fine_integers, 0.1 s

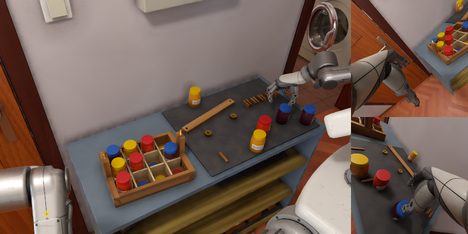R 479 -436 128, 1 0 -100, 91 41 1, 59, tips 12 13 135, 25 88 136, 7 88 136, -11 43 71. L 547 516 266, 0 0 -100, -94 34 0, 104, tips 9 10 133, 25 -112 135, 7 -113 135, -11 -113 131. Base. Camera 18 555 944, 55 -49 -68, -65 -76 2
47911,-43573,12805,17093,26326,113,5937,1232,1267,13451,2518,8849,13573,680,8799,13564,-1058,4344,7126,54720,51598,26551,-17985,25748,-4,10370,877,989,13310,2490,-11247,13484,652,-11255,13531,-1134,-11320,13130,0,0,0

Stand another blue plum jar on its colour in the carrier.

46218,-46018,12337,16923,26451,7,5886,1240,1203,13445,2494,8813,13560,677,8728,13565,-1068,4301,7095,54727,51592,26548,-17986,25745,14,10370,877,989,13310,2490,-11247,13484,652,-11255,13531,-1134,-11320,13130,2,-3,1
